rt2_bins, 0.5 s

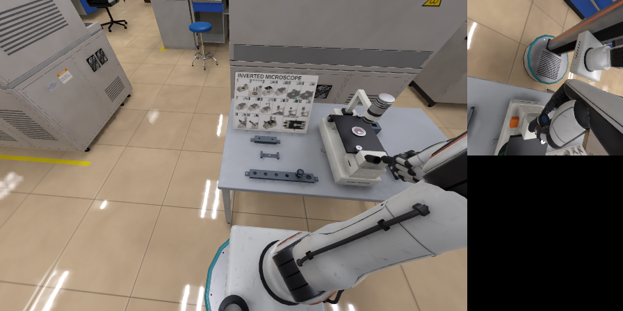R 398 -389 940, 69 1 -72, -63 50 -59, 12, tips 22 42 176, 22 89 178, 9 63 89, -15 60 80, -31 59 72. Base. Camera 14 161 1435, 59 5 -80, 9 -100 0

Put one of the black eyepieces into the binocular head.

0 128 128 128 128 128 128 223 127 107 133 125 148 134 128 128 128 128 128 128 128 128 128 128 128 128
